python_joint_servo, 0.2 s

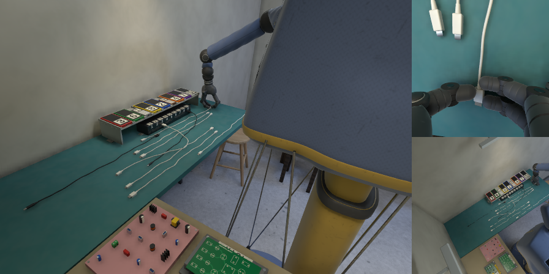R joints 81 62 -114 78 -65 -2 110, 685 -685 7, -10 -11 -99, 99 -5 -9, 6, tips 0 -18 159, 15 7 161, -15 14 160. Torso joints 850. Base. Camera -7 686 629, 40 -77 -49, -87 -49 5
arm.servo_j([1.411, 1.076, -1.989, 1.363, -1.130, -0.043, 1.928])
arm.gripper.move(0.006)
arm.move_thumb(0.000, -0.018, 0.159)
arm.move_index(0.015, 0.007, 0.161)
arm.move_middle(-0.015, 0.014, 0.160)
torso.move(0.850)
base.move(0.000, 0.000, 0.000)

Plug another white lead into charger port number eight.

arm.servo_j([1.410, 1.075, -1.994, 1.361, -1.123, -0.045, 1.894])
arm.gripper.move(0.003)
arm.move_thumb(0.000, -0.017, 0.157)
arm.move_index(0.015, 0.011, 0.159)
arm.move_middle(-0.015, 0.015, 0.159)
